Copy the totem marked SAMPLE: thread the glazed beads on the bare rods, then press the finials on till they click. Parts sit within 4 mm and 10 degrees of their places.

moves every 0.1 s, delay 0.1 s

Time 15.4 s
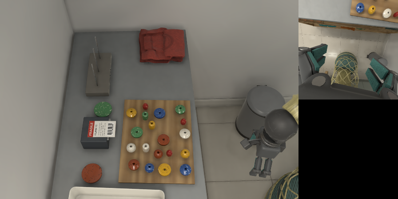C558 R592747349500600500517500599112e683627397

hold
B504500500
B514500500
B528500500
B540500499
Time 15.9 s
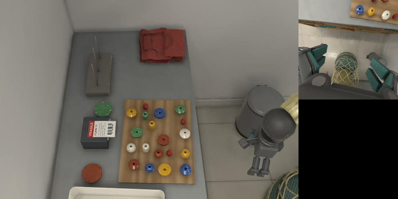C558 R589747350499600500517500599112e680627397

B550500499
B557500499
B560500499
B559500499
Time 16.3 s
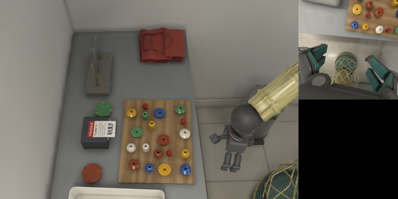C558 R566747354499600500517500598112e660627401

B555500499
B547500499
B536500499
B523500500
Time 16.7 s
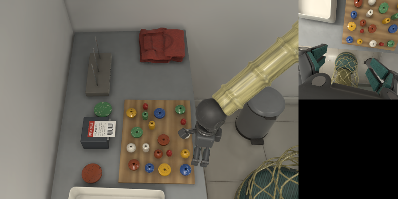C558 R542748359500600500518500598112e633627406

hold
hold
R502499500
R496503503500500501500
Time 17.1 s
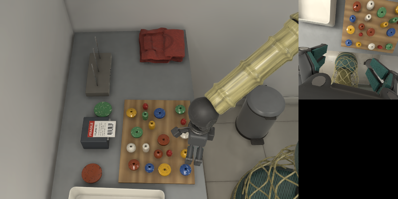C558 R540747359499600500518500598112e631627406

R489508508500500502500
R481514515501501505500
R473519522502501509500
R467524528503501512500
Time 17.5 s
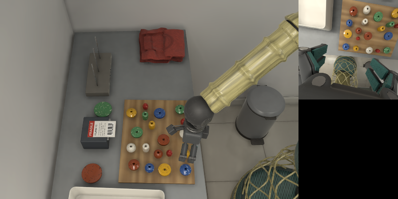C558 R534752364494600501518500598112e628629406

R466524528503502513500e490507492
R479516518502501509500e490505507
Re491503523
R500500501500500502500e490502530
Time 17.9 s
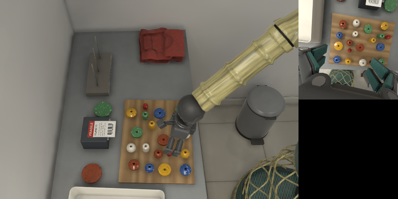C558 R523760373481598504520500598112e623632406

Re489504533
Re487507535
Re486509536
Re485510536
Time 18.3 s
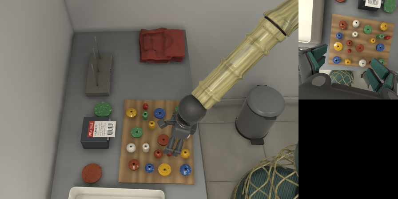C558 R523760373479598504520500598112e617635424

Re484513537
Re484516537
Re484519537
Re483521537
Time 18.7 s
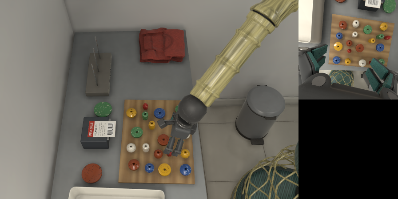C558 R523760373479598504520500598112e610641440

R492506507501500503460e486516525
R476517519502501510500e493506504
R466525527503502515500e497499487
R463527530503502517500e498497475
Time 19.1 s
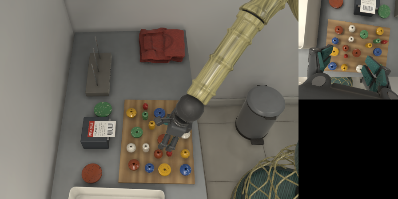C558 R514766380467594507522500598072e606646444

R464526530503502516500e498497467
R465525530504502515500e496499461
R468522527504501514500e494501458
R472520524503501511500
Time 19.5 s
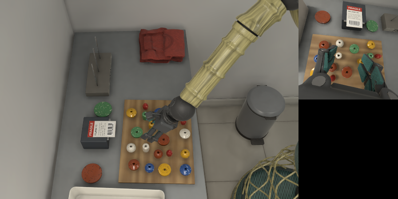C558 R500776392450586512524500597072e604646434

R476517521502501509500e490508473
R480514518502501507500e489510486
R484511514e491510493
R488508510501500502500e493508497
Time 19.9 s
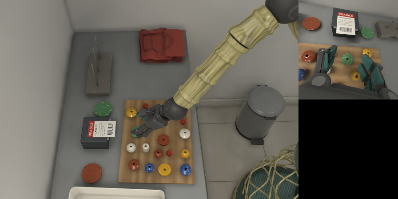C558 R490784401441579515525500597072e599650423

R493505506
R496502503
hold
hold
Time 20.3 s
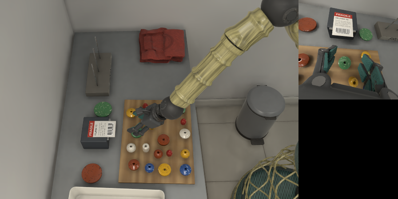C558 R487786403440579516525500597072e597652423

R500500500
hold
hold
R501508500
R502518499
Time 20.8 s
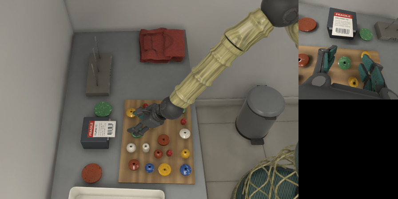C558 R488787403440579516525500597072e596652423

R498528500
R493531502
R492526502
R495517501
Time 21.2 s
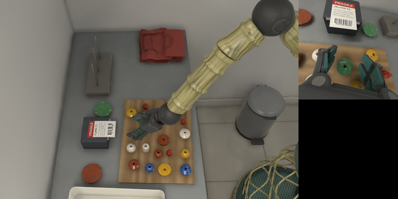C558 R485799403440579516525500597072e590660420

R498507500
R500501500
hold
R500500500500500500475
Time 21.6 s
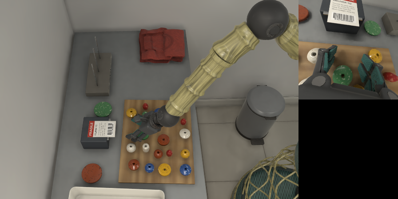C558 R485801403440579516525500597072e589662420

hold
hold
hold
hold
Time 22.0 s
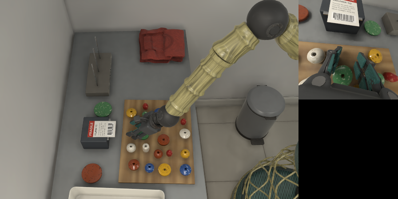C558 R485801403440579516525500597047e589662420

hold
R502489500
R505478499500499500520
R514470496500496500500e520476508
R523470494500493500500
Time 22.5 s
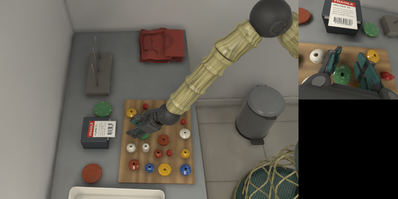C558 R486796403440579515524500597047e591658420

R523480494500494500500
R518491495
R509498497500499499500
R503500499
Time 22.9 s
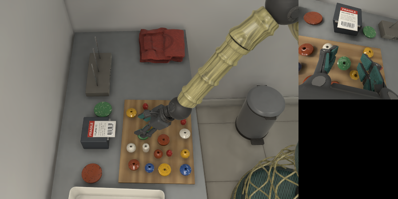C558 R495787401439578511517500599067e599649423

hold
hold
hold
Re496504519
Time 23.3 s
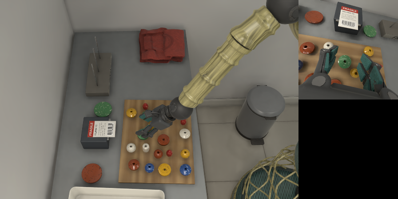C558 R495787400439579510517500599067e600649423

Re493509538
R500501501e492513543
Re492515542
Re492517542
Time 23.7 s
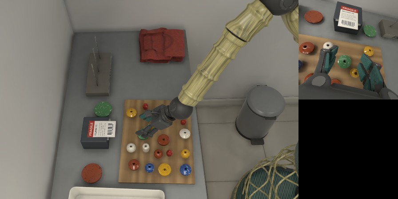C558 R495788401439579511517500599067e598652436

Re493518541
R500501500e493521539
Re493522538
R500500499e494524537
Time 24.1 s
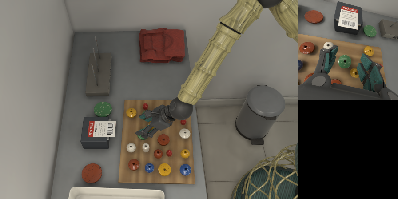C558 R495788400439579511517500599067e594660453

Re494526535
Re494528534
Re495528532
R500500499e495529530
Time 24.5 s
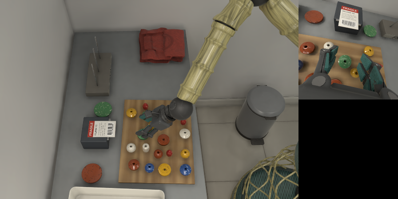C558 R495787400439579511517500599067e591674472

Re496528527
hold
hold
hold
